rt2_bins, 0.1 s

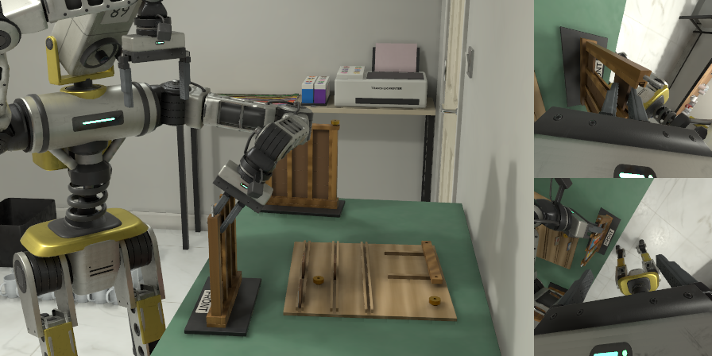R 339 30 489, 0 0 -100, 0 -100 0, 110. L 399 122 225, -37 -42 -83, -56 -61 56, 18. Base. Camera 1604 -609 762, -78 55 -30, 58 81 -1

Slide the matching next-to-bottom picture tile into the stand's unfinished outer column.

0 128 128 128 128 128 128 0 128 128 125 121 135 128 220 128 128 128
